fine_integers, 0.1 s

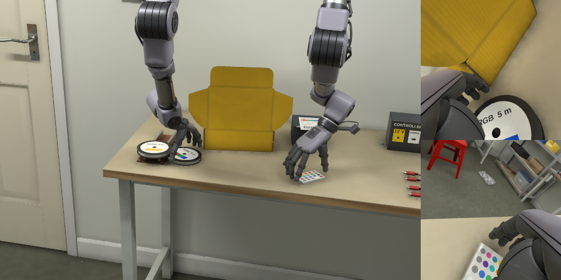R -10 -196 25, -1 0 -100, -67 75 0, 96, tips 15 -12 123, 26 105 124, 5 106 125, -16 106 122, -40 102 103. L 33 207 23, 0 0 -100, -94 34 0, 96, tips 15 23 118, 27 -116 118, 5 -117 119, -17 -117 115, -42 -112 96. Base. Camera -1557 -214 777, 90 19 -40, 22 -98 3
-1023,-19593,2451,11163,-29303,-41,9600,1501,-1202,12307,2592,10540,12445,500,10624,12531,-1609,10610,12174,-3971,10196,10322,3313,20749,2287,-18043,25716,16,9600,1539,2300,11766,2715,-11637,11780,500,-11730,11891,-1723,-11702,11504,-4188,-11169,9641,0,0,0

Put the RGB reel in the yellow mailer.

-1020,-19590,1545,11170,-29307,-38,8994,1503,-434,12413,2490,9773,12550,500,9851,12530,-1507,9829,12175,-3867,9676,10583,3296,20759,1393,-18037,25721,52,9600,1541,1582,12119,2612,-10867,12295,500,-10958,12407,-1621,-10991,11969,-4031,-10437,10166,-9,20,0
